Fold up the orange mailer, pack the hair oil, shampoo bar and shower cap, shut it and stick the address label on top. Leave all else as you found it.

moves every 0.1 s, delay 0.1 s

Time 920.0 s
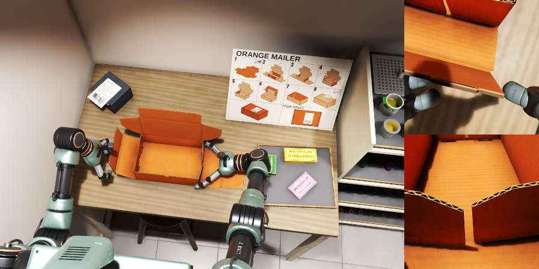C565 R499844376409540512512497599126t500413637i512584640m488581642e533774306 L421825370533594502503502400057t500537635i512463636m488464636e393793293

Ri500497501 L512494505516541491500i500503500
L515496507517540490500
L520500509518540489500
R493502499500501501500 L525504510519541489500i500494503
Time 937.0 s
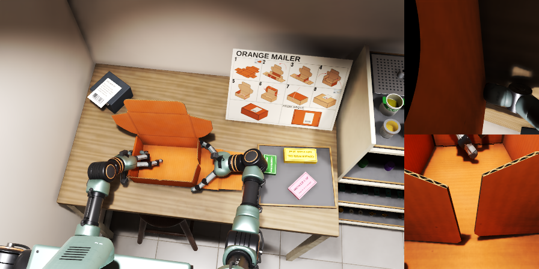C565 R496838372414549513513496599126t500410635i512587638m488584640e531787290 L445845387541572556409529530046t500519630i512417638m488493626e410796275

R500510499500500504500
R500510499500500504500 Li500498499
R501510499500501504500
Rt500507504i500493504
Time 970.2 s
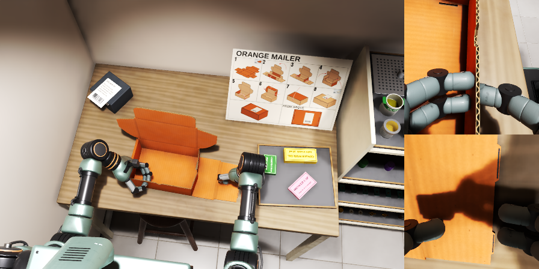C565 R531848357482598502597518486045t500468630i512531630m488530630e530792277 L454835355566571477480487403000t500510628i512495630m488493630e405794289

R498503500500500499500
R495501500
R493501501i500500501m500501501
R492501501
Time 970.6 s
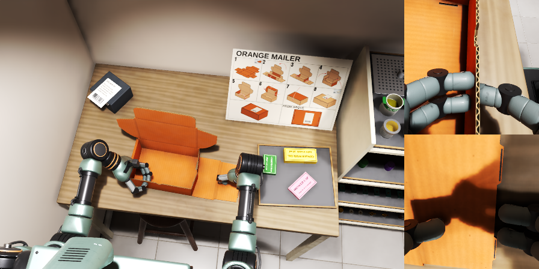C565 R530849357484599503598517486045t500468630i512531630m488530630e529793277 L454835355566571477480487403000t500510628i512495630m488493630e405794290

R492501500
R492501500
R492501500i500498501m500499501
hold
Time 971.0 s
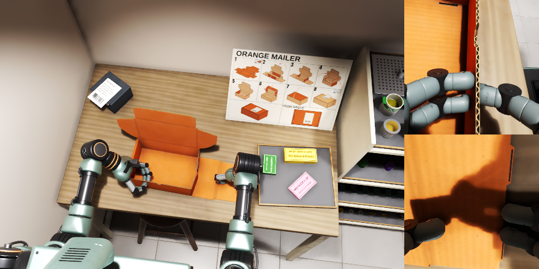C565 R529848358484599503598516486048t500468630i512534630m488533630e527793277 L454835355566571477480487403000t500510628i512495630m488493630e405794290

Ri500495501m500497501
Rm500496501
Ri500493500m500495500
Rm500494500
R498501499i500492500
R502500498
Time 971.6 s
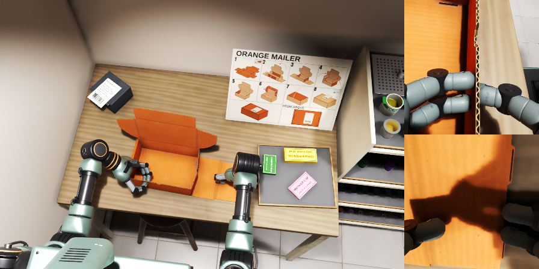C565 R528848358485599503598516486048t500468630i512534631m488533631e526793278 L454835355566571477480487403000t500510628i512495630m488493630e405794290

R505499498i500492499m500494499 L501501499
R505498498 L500499498500500500500
R503498498m500500499 L499498498500500499500
Ri500500499m500503500 L499497499499500498500
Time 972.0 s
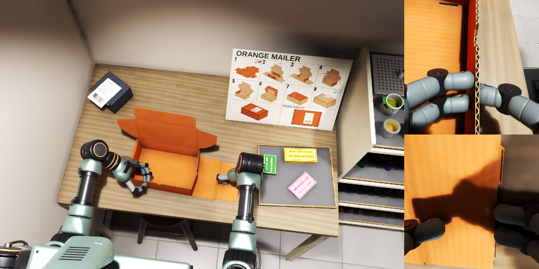C565 R530848357483599502598517486041t500468630i512526631m488527631e529793277 L454835355566571477480488403000t500509629i512495630m488493630e405794289

Ri500503500 L498497499499500497500
R500499499i500505500
L498499499499500498500
hold
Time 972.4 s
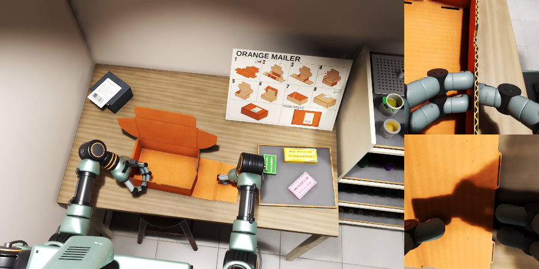C565 R531848357483599502598517486044t500468630i512529630m488530631e529793277 L453834355569569477480488403000t500509629i512495630m488493630e403794289

hold
L500500499
hold
hold
L500500499
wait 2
L499499499499500499500
L498498500499500497500
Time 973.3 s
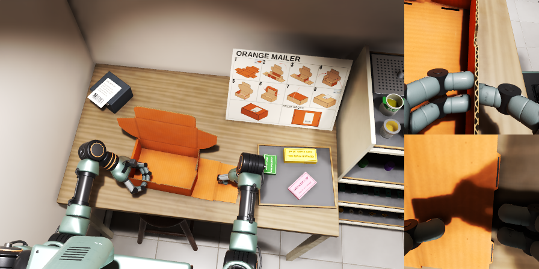C565 R531848357483599502598517486045t500468630i512530630m488530631e529793277 L453834355569569477480488403000t500509629i512495630m488493630e403794289

L498498500498500496500
L498498500498500496500
L498498499
hold
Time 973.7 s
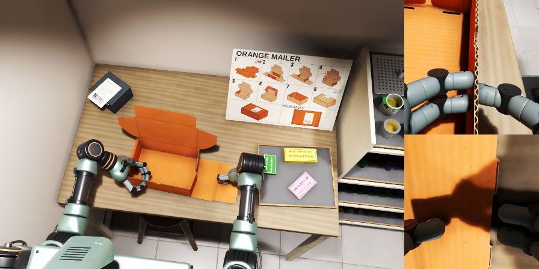C565 R531848357483599502598517486045t500468630i512530630m488530631e529793277 L453834355572565476479488403000t500509629i512495630m488494629e401794290

hold
hold
R501497499497500503500 L501497500497500502500
R503496499494500506500 L502495502495500504500
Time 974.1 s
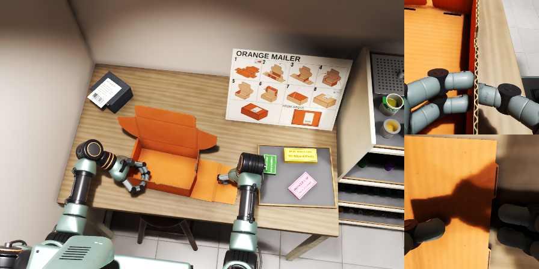C565 R531848357483598502597517486045t500468630i512531630m488530631e529793277 L452834355572565476479487403000t500509629i512495630m488493629e401794290

R504496501493501508500 L504494503495500505500
R503497500493501507500 L504494503495501505500
R502497500496500504500 L503493503494501505500
L502494501494500505500
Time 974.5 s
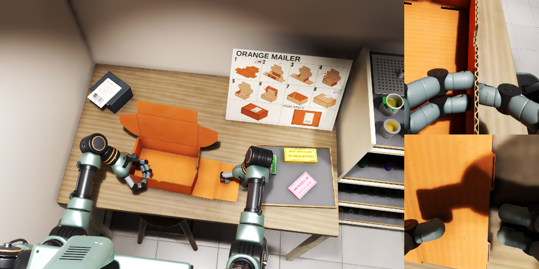C565 R532847357473596492595525483045t500468630i512531630m488530631e533790283 L454831356567568471479479404000t500509629i512495630m488494630e404792294

R499498499 L501496500
R499498498500500500500
hold
hold
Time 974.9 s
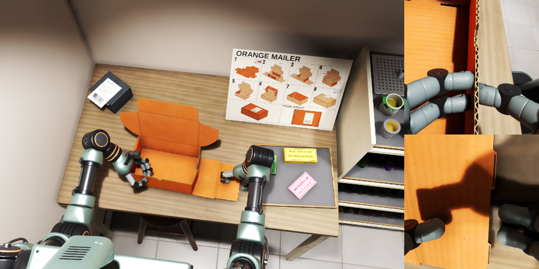C565 R532846357472596492595526483045t500468630i512531630m488530631e534789283 L454830357565569468481475405000t500509629i512495630m488493630e406791296

R500499500
hold
R498499500
R495499499
R494499499
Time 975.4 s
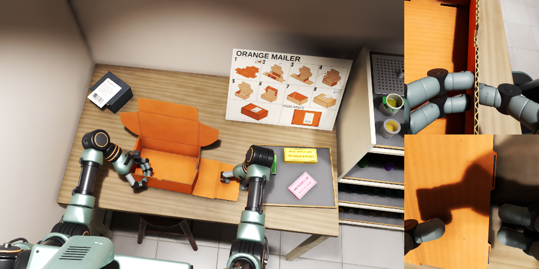C565 R532846357472596492595526483045t500468630i512531630m488530631e534789283 L454830357565569468481475405000t500509629i512495630m488493630e406791296

R494499500
R495499500501500500500 L500501498501500500500
R497499499503500499500 L500504497503501500500
R497499499505500498500 L499507495504501499500
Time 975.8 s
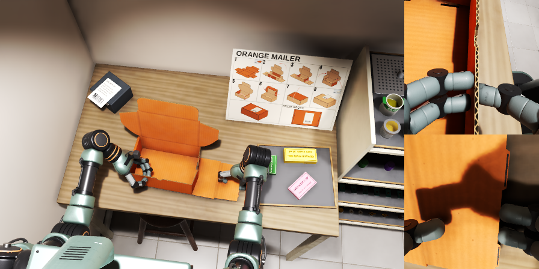C565 R530846357473596492595526483046t500468630i512531630m488531631e532790283 L454830357565569469481476405000t500509629i512495630m488493630e406792296

R496499499506500498500 L499508495505500499500
R496499499506500498500i500498500 L500508495505500499500
R496499499505500498500 L500508495505500499500
R496498500504500498500i500497500 L501507496
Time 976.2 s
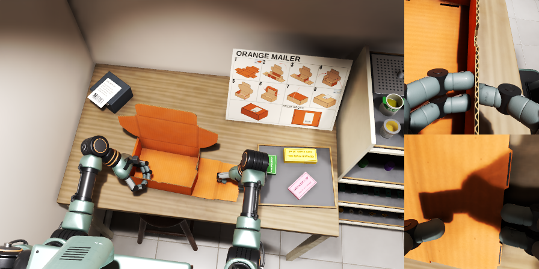C565 R529846357476597500596524485047t500468630i512533631m488532631e531792279 L454833355566571474480484403000t500509629i512495630m488493630e405793291

R496497500i500496500m500498499 L501506498
R496495500501500499500m500497499 L502505500
R495491501i500495499
R493487501i500494499m500496499
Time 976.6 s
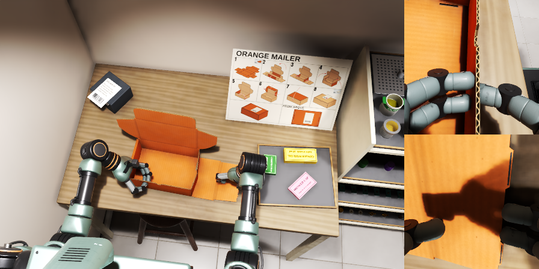C565 R529845357478598504596522486047t500468630i512533631m488532631e530792277 L454835355567571477480487403000t500510628i512495629m488494630e405794290

R490483502500500501500
R488482502500500502500i500493499
R486482502m500495499
R487487502i500493498
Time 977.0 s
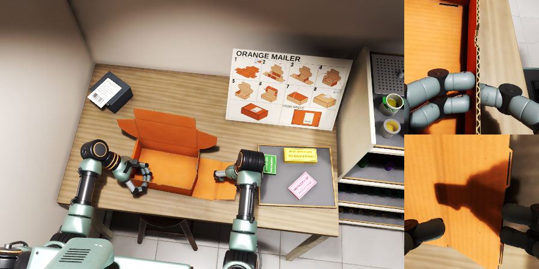C565 R526839358478597504596523486047t500468630i512533631m488532631e529792277 L454835355566571477480487403000t500510628i512495629m488494630e405794290

R491494501i500493498
hold
hold
R498501500i500496500
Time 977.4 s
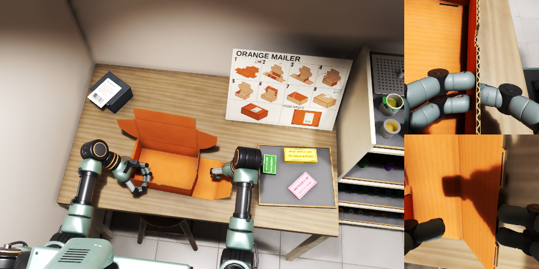C565 R523835358477597504596523486044t500468630i512529629m488529630e527792279 L454835355566571477480487403000t500510628i512495629m488494630e405794290

hold
Ri500497501m500500501
R498501500500500501500i500498501
R500498499t500496504i500503506m500506506
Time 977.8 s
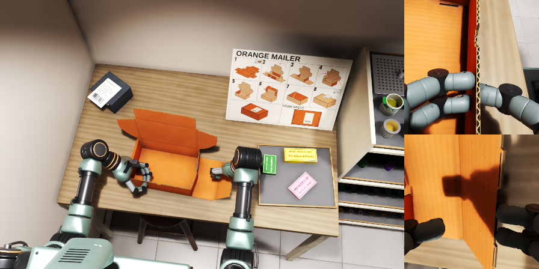C565 R523835358477597504596523486043t500468630i512529630m488529630e527792279 L454835355566571477480487403000t500510628i512495629m488494630e405794290

R504492497500500500500i500505507m500507507
R510497495499500497500i500506507m500507506
R516513495498500494500i500503504m500503501
R515524496498499493500i500502501m500500499
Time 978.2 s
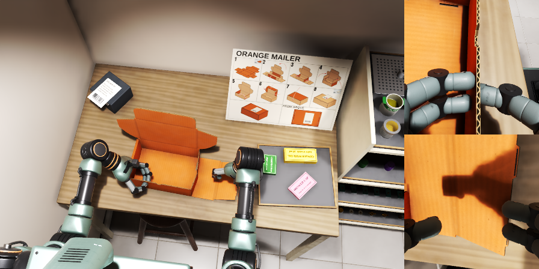C565 R526834357480598504597521486055t500464633i512536637m488537637e529792278 L454835355566571477480487403000t500510628i512495629m488494630e405794290

R508524497499497493500i500500498
R500520498500496495500t500499501
R497518499501496497500
R494513499501494500500
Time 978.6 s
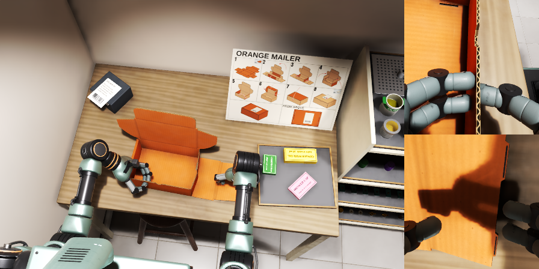C565 R529844356488599502599513490055t500464634i512536636m488536636e527793277 L454835355566571477480487403000t500510628i512495629m488494630e405794290

R487505499502492503500
R482498498502491503500
R480493495502491503500
R483486491503488502500
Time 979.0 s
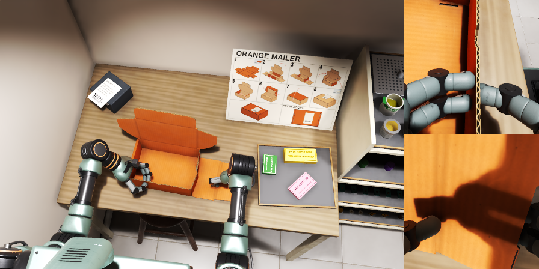C565 R523846355484599502599515502056t500463635i512536636m488536636e523794276 L454835355566571477480487403000t500510628i512495629m488494630e405794290

R488478488504483502500
R492473486506475502500
R494472485509466501500
R494473486512459501500i500498500 Li500511495
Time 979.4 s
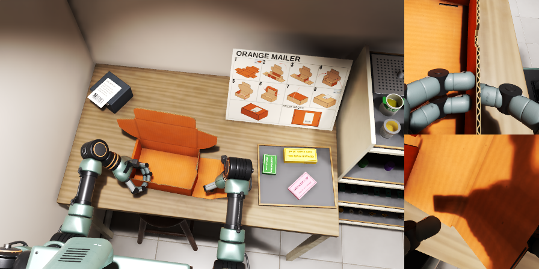C565 R518836350481598505593517533056t500463635i512537636m488536636e521795271 L454835355566571477480487403000t500510628i512495629m488494630e405794290

R494477488513457501500
R493480492514458502500i500497499
R492484496514458502500i500496499
R493487500515458503500
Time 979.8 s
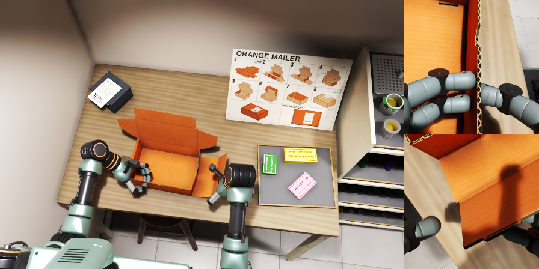C565 R515827346474596511556506583056t500463635i512538636m488536636e523796265 L454835355566571477480487403000t500510628i512495630m488494630e405794290

R492489503516458503500i500496499
R491492506517458504500
R489495510518459504500
R489498513520461504500
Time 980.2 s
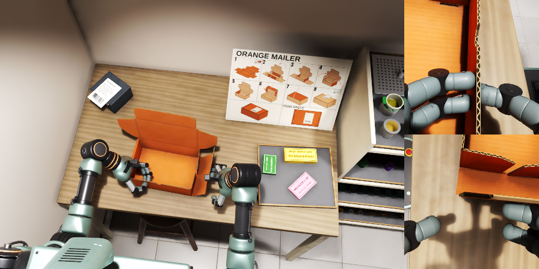C565 R511823348461591513497484599055t500463635i512534635m488536636e528796265 L454835355566571477480487403000t500510628i512495630m488494630e405794290

R488500516521462504500
R485502518522462504500i500501501
R481504520524462504500
R478507521525463504500i500502501
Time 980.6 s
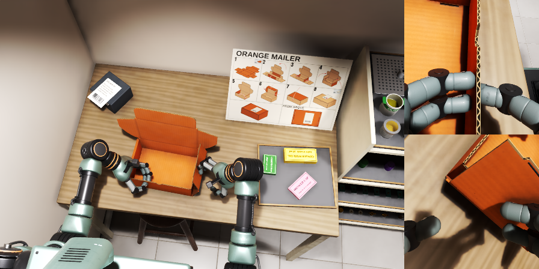C565 R505823355447584515448454572054t500463635i512533635m488536636e529795269 L454835355566571477480487403000t500510628i512495630m488494630e405794290

R477509521526465504500i500502501
R478512518522470502500i500503501
R481514512516480499500
R484515510510489495500
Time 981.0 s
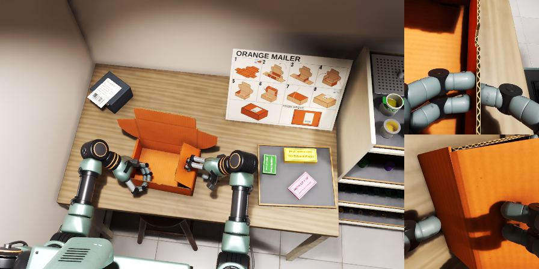C565 R496827363436576514427435523054t500463635i512534636m488536636e524794276 L454835355566571477480487403000t500510628i512495630m488494630e405794290

R487516509507494492500i500504501
R490517510507497490500
R495518511507500488500
R498518511507502487500
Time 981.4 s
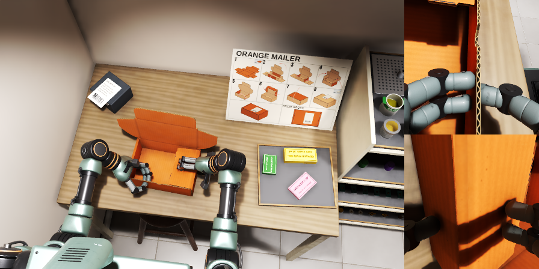C565 R491834368444581518419442509057t500463635i512538636m488536636e516793278 L454835355567571477480487403000t500510628i512495630m488494630e405794290

R499518511507502488500
R499514508505502491500i500498500
R499507504i500497500
Ri500496499
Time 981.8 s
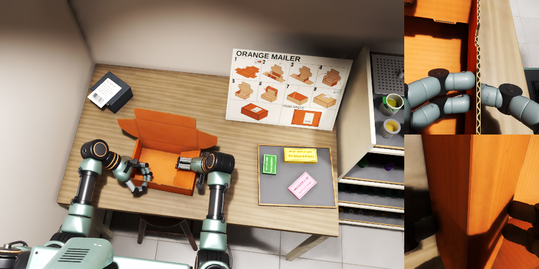C565 R491840372457586526412454507058t500462635i512539636m488536636e509793278 L454835355566571477480487403000t500510628i512495630m488494630e405794290

hold
Ri500496499
R500500500500500500500i500496500
R500502501500500499500i500498500m500495495
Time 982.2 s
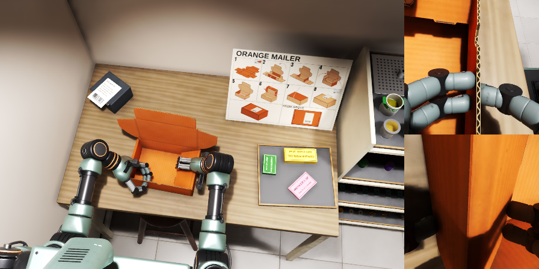C565 R491841372458587526411454507057t500462635i512538636m488536636e508793278 L454835355567571477480487403000t500510628i512495630m488494630e405794290

R500504503500501498500
R500505503499502497500m500496496
R500505502499501496500t500505499i500495499m500499500
R500505501499501495500t500515496i500488498m500493500
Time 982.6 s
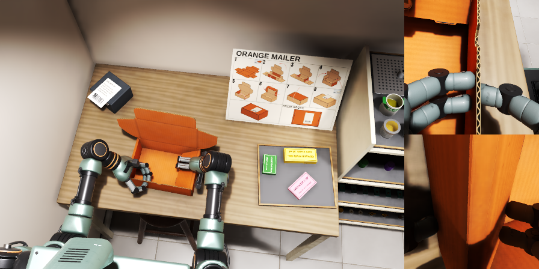C565 R491842373461588526410458508055t500462634i512537636m488532631e507793278 L454835355567571477480487403000t500510628i512495630m488494630e405794290

R500505500499501496500t500523492i500481495m500486497
R499504500499501498500t500523491i500481494m500485495
Rt500520491i500485491m500487493
R496500499500501500500t500521487i500486492m500486495
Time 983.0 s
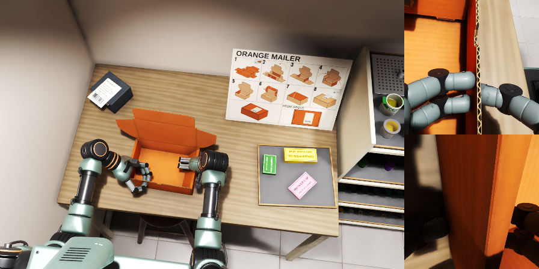C565 R493844373467591525407463509029t500474631i512521631m488520629e505793279 L454835355566571477480487403000t500510628i512495630m488494629e405794290

R497501499500501500500t500523487i500488494m500486496 Li500512494m500514491
R499501498i500489496
R500502498 L503503498499500500500
R501503498500500502500i500490496
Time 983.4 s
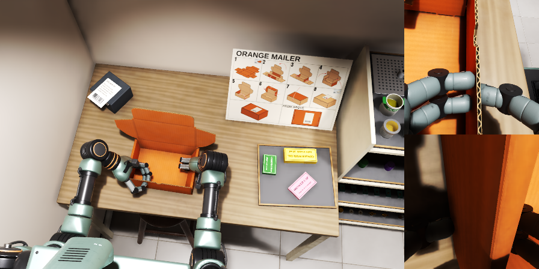C565 R493845373468591526407465509023t500477630i512517629m488517628e505793279 L453835355566571477480487403000t500510628i512495630m488494629e405794290

R502503498500500503500
R504503498500500505500m500487495
R505502497500499506500
R506502497500499506500
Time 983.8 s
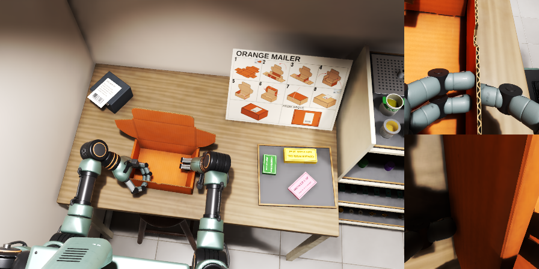C565 R493845373464589526408461508023t500478630i512519630m488518629e507793279 L454835355567571477480487403000t500510628i512495630m488494629e405794290

R507501497500499507500i500487494m500484493
R508501497501500507500
R508501497501500506500
R507501498t500518489i500485492m500482490 Li500512492
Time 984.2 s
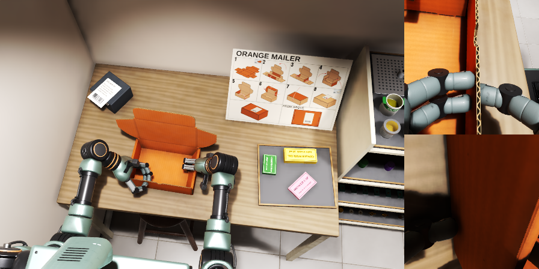C565 R495845373457586527412453506023t500480629i512521632m488520631e512793278 L454835355567571477480487403000t500510628i512495630m488494630e405794290

hold
Rt500515492i500483491m500480489
hold
hold
R505500500500499504500
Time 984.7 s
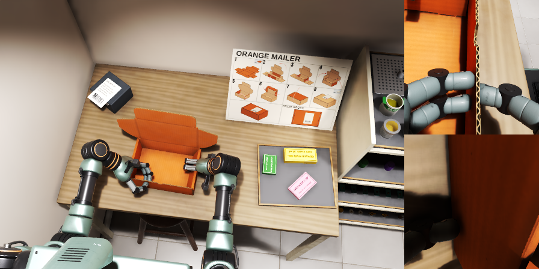C565 R495845372455585527412452506023t500481628i512522632m488520631e514794278 L454835355567571477480487403000t500510628i512495630m488494630e405794290

R506499500501498507500
R506498501501498508500
R507497501501498507500t500514494m500480488
R506497501501498505500
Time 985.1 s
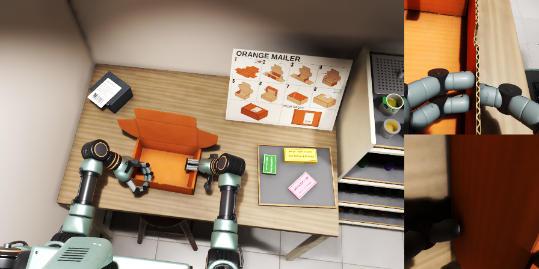C565 R496845372448581526416446503023t500481627i512522633m488521632e517793278 L455835355567571477480487403000t500510628i512495630m488494630e405794290

hold
hold
hold
hold
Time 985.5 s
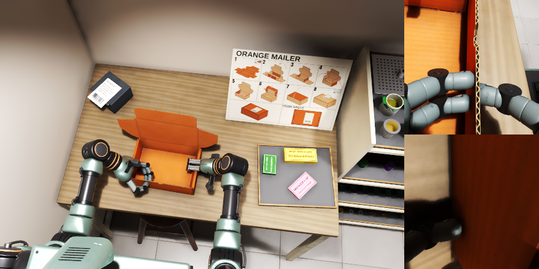C565 R496845373446580526417444502019t500483628i512519632m488518630e519793279 L455835355567571477480487403000t500510628i512495630m488494630e406794290

hold
hold
hold
R503497501
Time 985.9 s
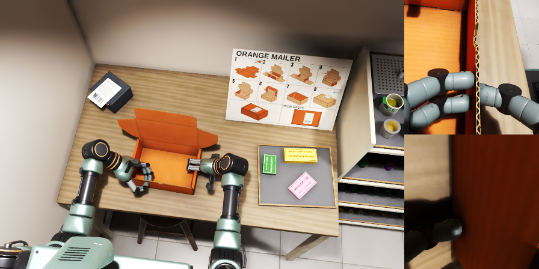C565 R496845373446580526417444502018t500483628i512518631m488518630e519793279 L455835355567571477480487403000t500510628i512495630m488493630e406794290

Rt500512495m500482488 Li500513491
hold
hold
Rt500514495i500486493m500483490
